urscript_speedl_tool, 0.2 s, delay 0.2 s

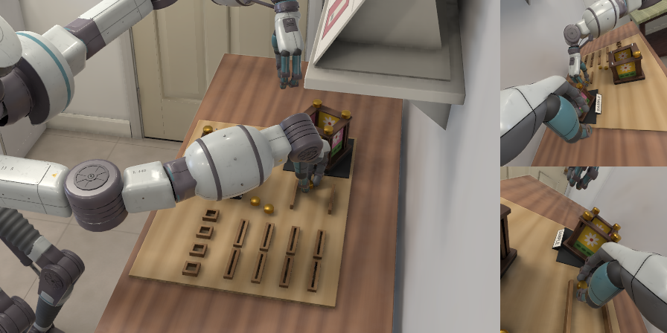R 149 1085 1302, 1 100 2, 50 -2 87, 15, tips 21 39 153, 34 75 154, 9 73 154. L 95 947 1575, -2 100 -1, -28 0 96, 29, tips 21 -33 153, 34 -83 155, 9 -83 154. Base. Camera 1114, 0 62 78, 100 0 0

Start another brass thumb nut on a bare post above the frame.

speedl(in_tool([0.004, 0.002, -0.080, 0.00, 0.00, 0.00]), a=5) # right
rq_move(255) # right
set_thumb([0.000, 0.000, 0.000]) # right
set_index([0.000, 0.000, 0.000]) # right
set_middle([0.000, 0.000, 0.000]) # right
speedl(in_tool([0.000, 0.000, 0.000, 0.00, 0.00, 0.00]), a=5) # left
rq_move(193) # left
set_thumb([0.000, 0.000, 0.000]) # left
set_index([0.000, 0.000, 0.000]) # left
set_middle([0.000, 0.000, 0.000]) # left
set_base([0.000, 0.000, 0.00])
